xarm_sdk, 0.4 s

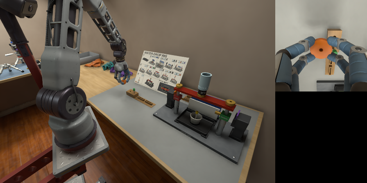R 670 275 896, 0 2 -100, 97 25 1, 22, tips 19 -19 146, 18 19 145, -18 20 146, -18 -20 146. Base. Camera 355 -488 1291, 42 75 -52, 85 -52 -6
arm.set_servo_cartesian([669.8, 274.9, 895.7, 179.5, -0.8, 104.5])
arm.set_gripper_position(148)
arm.move_thumb(19.4, -18.6, 145.7)
arm.move_index(18.4, 19.5, 145.5)
arm.move_middle(-18.4, 19.6, 145.5)
arm.move_ring(-18.4, -20.1, 145.6)
base.move(0.0, 0.0, 0.0)

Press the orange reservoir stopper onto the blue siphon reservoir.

arm.set_servo_cartesian([711.0, 167.4, 947.8, 179.6, 0.1, 117.4])
arm.set_gripper_position(51)
arm.move_thumb(18.5, 3.7, 135.0)
arm.move_index(18.4, -11.5, 130.3)
arm.move_middle(-18.4, -11.3, 130.6)
arm.move_ring(-18.4, 11.4, 129.8)
base.move(-0.2, 0.1, 0.0)
